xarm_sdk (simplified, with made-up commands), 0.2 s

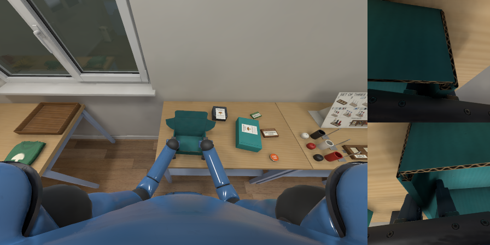R 503 -156 45, 50 -11 -86, 5 99 -10, 27. L 518 82 23, 49 6 -87, 7 99 11, 18. Base. Head 0 55. Camera 97 3 890, 57 0 -82, 0 -100 0
right.set_servo_cartesian([503.3, -155.7, 44.9, -173.7, 29.9, -179.8])
right.set_gripper_position(242)
left.set_servo_cartesian([517.7, 82.2, 22.7, 172.7, 29.0, 172.5])
left.set_gripper_position(161)
base.move(0.0, 0.0, 0.0)
head.move(0.1, 55.1)

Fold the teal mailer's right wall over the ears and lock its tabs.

right.set_servo_cartesian([504.4, -164.1, 30.6, -170.4, 29.4, -178.7])
right.set_gripper_position(153)
left.set_servo_cartesian([519.0, 84.4, 14.3, 171.0, 29.7, 172.0])
left.set_gripper_position(141)
